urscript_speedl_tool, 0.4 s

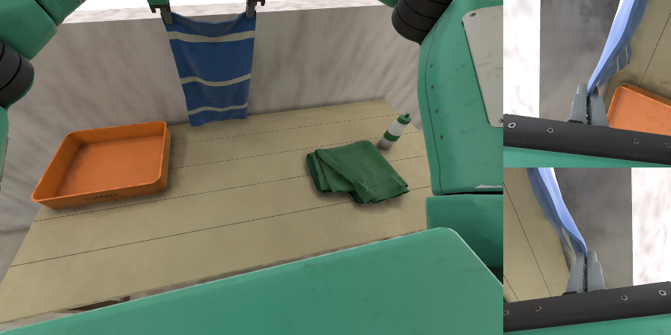R -6 170 740, -12 82 55, -16 -57 81, 3. L -245 173 692, -11 83 55, 17 56 -81, 3. Base. Head -12 52. Camera 658, 0 79 61, 100 0 0

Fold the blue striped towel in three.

speedl(in_tool([0.002, -0.170, 0.041, 0.05, 0.00, 0.01]), a=5) # right
rq_move(253) # right
speedl(in_tool([-0.001, 0.167, 0.040, -0.05, 0.01, -0.01]), a=5) # left
rq_move(252) # left
set_base([0.000, 0.000, 0.000])
set_head([0.00, 0.00])
